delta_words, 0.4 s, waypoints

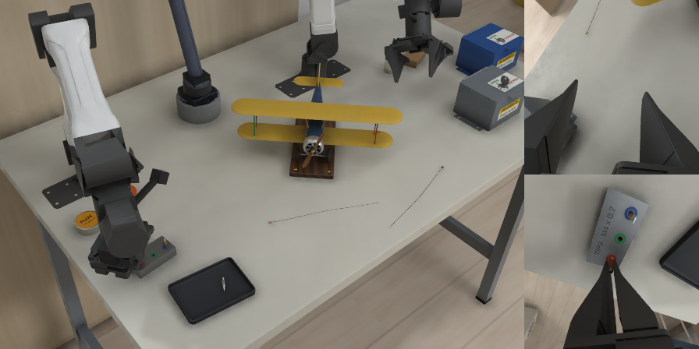R -210 826 723, 0 100 -1, 97 0 -24, 5. L 328 757 1185, 1 68 -74, -83 42 37, 75. Camera 1665, 0 66 75, 100 0 0

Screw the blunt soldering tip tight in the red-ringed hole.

R left 1 away 1 cw 47 close 1
